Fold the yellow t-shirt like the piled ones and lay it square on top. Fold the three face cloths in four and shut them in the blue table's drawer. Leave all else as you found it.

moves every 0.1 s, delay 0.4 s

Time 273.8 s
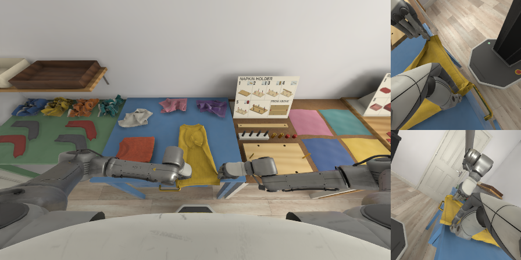C555 R533679301460591500409460507000t517543633i518558634m507548568r489547560e639590275 L476681300450587498413450497000t517457633i518440634m507452568r489454560e393615292 E500554

Rt501513495 L506500499501500496500t499504501i498495501m500501504
Rt501513495 L506500498501500493500t499505500i498490501m500500502
Rt501513495 L507501498500500492500t500501500i499492502
Rt501513495 L508501498500500491500t499504500i498488502
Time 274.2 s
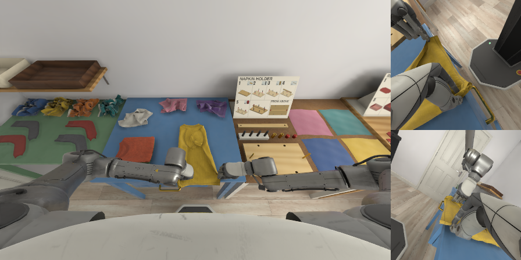C555 R533679301460591500409460507000t517543633i518558634m507548568r489547560e638590275 L478682300450587498413450497001t516462634i518437635m507453577r489456568e395616293 E500554

Rt501513495 L508501498500500490500t500501500
Rt501513495 L509500497501500489500t499504500i498485501
Rt501513495 L510499498501500487500t500499500i498487502
Rt501513495 L510498497501500486500t499503500i498485501
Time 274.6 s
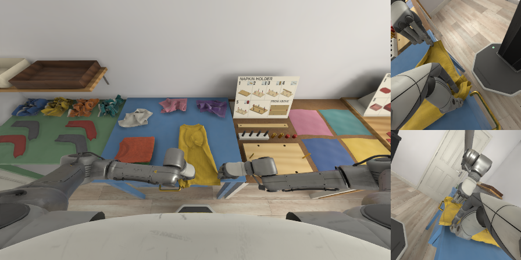C555 R533679301460591500409460507000t517543633i518558634m507548568r489547560e639590275 L482682300459591499409459496007t516467634i517435634m507453580r489456571e394617291 E500554

Rt501513495 L509497497501500485500t500501500
Rt501513495 L508493497501500486500t499505500i500488500m499500501
Rt501513495 L507488497501500487500t499502500i500495500
Rt501513495 L503484497500500488500t500503500i501504500
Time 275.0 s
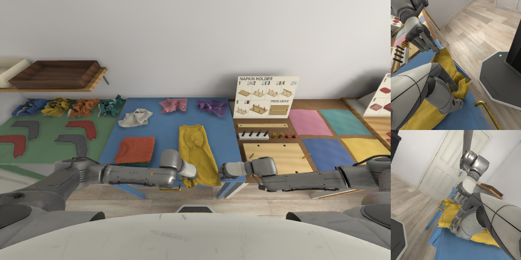C555 R533679301460591500409460507000t517543633i518558634m507548568r489547560e639590275 L487682299475597499403475496014t515470634i516427635m507453580r489456571e390618286 E500554

Rt501513495 L499482499500500489500i501509500
Rt501513495 L494483500501500491500i501509500
Rt501513495 L490485499500500492500i500503500
Rt501513495 L487486500500500494500i500503500
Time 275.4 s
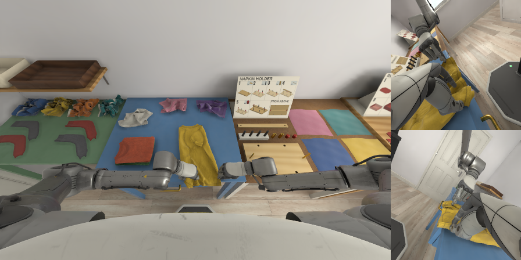C555 R533679301460591500409460507000t517543633i518558634m507548568r489547560e639590275 L491678298494600500400494496023t515473634i515415636m506453580r489456571e385618280 E500554

Rt501513495 L486486501500500495500
Rt501513495 L485487500500500495500
Rt501513495 L485488500500500495500t500499500
Rt501513495 L484489500500500495500
